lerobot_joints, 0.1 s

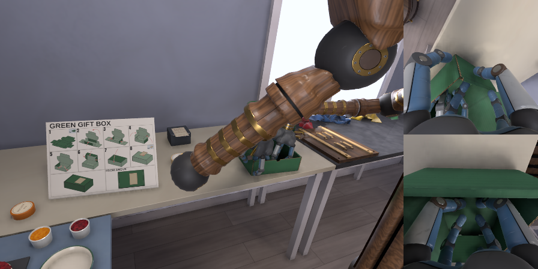R joints 45 58 -106 109 58 -76 -60, 555 -51 25, 2 19 -98, -63 76 14, 39, tips 0 -29 178, 30 0 179, 0 30 179, -30 0 179. L joints 64 46 -115 129 19 -90 -29, 530 109 67, 42 -5 -91, 12 99 0, 27, tips 0 22 179, 70 0 179, -8 -24 179, -81 1 179. Torso joints 396. Base. Camera -239 662 632, 84 -32 -44, -34 -94 4
{"right_j1.pos": 45.3, "right_j2.pos": 57.9, "right_j3.pos": -106.0, "right_j4.pos": 109.0, "right_j5.pos": 57.5, "right_j6.pos": -76.4, "right_j7.pos": -60.3, "right_grip.pos": 20, "right_thumb_x.pos": 0.0, "right_thumb_y.pos": -28.9, "right_thumb_z.pos": 178.2, "right_index_x.pos": 29.9, "right_index_y.pos": -0.1, "right_index_z.pos": 178.8, "right_middle_x.pos": -0.1, "right_middle_y.pos": 29.7, "right_middle_z.pos": 178.8, "right_ring_x.pos": -29.9, "right_ring_y.pos": 0.1, "right_ring_z.pos": 179.1, "left_j1.pos": 63.8, "left_j2.pos": 46.0, "left_j3.pos": -115.4, "left_j4.pos": 129.4, "left_j5.pos": 19.5, "left_j6.pos": -90.0, "left_j7.pos": -28.7, "left_grip.pos": 14, "left_thumb_x.pos": 0.0, "left_thumb_y.pos": 22.3, "left_thumb_z.pos": 178.9, "left_index_x.pos": 69.8, "left_index_y.pos": -0.3, "left_index_z.pos": 179.0, "left_middle_x.pos": -7.6, "left_middle_y.pos": -24.0, "left_middle_z.pos": 178.9, "left_ring_x.pos": -81.1, "left_ring_y.pos": 0.8, "left_ring_z.pos": 178.5, "t1.pos": 396.2, "forward.pos": 0.0, "left.pos": 0.0, "turn_left.pos": 0.0}

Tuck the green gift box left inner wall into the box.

{"right_j1.pos": 46.2, "right_j2.pos": 56.9, "right_j3.pos": -107.1, "right_j4.pos": 108.1, "right_j5.pos": 56.7, "right_j6.pos": -74.7, "right_j7.pos": -61.2, "right_grip.pos": 26, "right_thumb_x.pos": 0.0, "right_thumb_y.pos": -40.2, "right_thumb_z.pos": 182.5, "right_index_x.pos": 61.0, "right_index_y.pos": -1.9, "right_index_z.pos": 187.6, "right_middle_x.pos": -0.1, "right_middle_y.pos": 30.2, "right_middle_z.pos": 178.9, "right_ring_x.pos": -29.8, "right_ring_y.pos": 0.0, "right_ring_z.pos": 179.1, "left_j1.pos": 63.0, "left_j2.pos": 46.0, "left_j3.pos": -114.7, "left_j4.pos": 128.7, "left_j5.pos": 20.1, "left_j6.pos": -90.6, "left_j7.pos": -29.1, "left_grip.pos": 16, "left_thumb_x.pos": 0.0, "left_thumb_y.pos": 22.7, "left_thumb_z.pos": 178.7, "left_index_x.pos": 70.1, "left_index_y.pos": -0.3, "left_index_z.pos": 179.1, "left_middle_x.pos": 1.7, "left_middle_y.pos": -28.9, "left_middle_z.pos": 178.8, "left_ring_x.pos": -75.6, "left_ring_y.pos": -3.1, "left_ring_z.pos": 179.6, "t1.pos": 394.8, "forward.pos": 0.0, "left.pos": 0.0, "turn_left.pos": 0.0}
